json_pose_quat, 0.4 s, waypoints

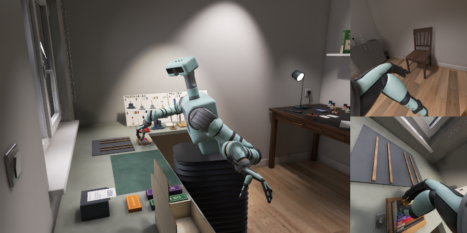R 408 -367 42, -2 0 -100, 83 -56 -2, 14, tips 12 26 104, 21 52 105, 6 53 106. L -48 628 116, 23 52 -82, 91 -42 -2, 81, tips 13 10 103, 18 -89 104, 3 -90 105. Base. Camera 316 1463 649, -8 -97 -24, -100 9 -2
{"right": {"position": [0.408, -0.367, 0.042], "rotation": [0.005, -0.883, -0.469, 0.006], "gripper": 0.014, "thumb": [0.012, 0.026, 0.104], "index": [0.021, 0.052, 0.105], "middle": [0.006, 0.053, 0.106]}, "left": {"position": [-0.048, 0.628, 0.116], "rotation": [0.169, -0.806, -0.510, -0.247], "gripper": 0.081, "thumb": [0.013, 0.010, 0.103], "index": [0.018, -0.089, 0.104], "middle": [0.003, -0.090, 0.105]}, "base": [0.000, 0.000, 0.000]}

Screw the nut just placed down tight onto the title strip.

{"right": {"position": [0.407, -0.367, 0.043], "rotation": [0.005, -0.593, -0.805, 0.002], "gripper": 0.018, "thumb": [0.013, 0.023, 0.104], "index": [0.021, 0.054, 0.104], "middle": [0.005, 0.057, 0.106]}, "left": {"middle": [0.003, -0.089, 0.105]}}
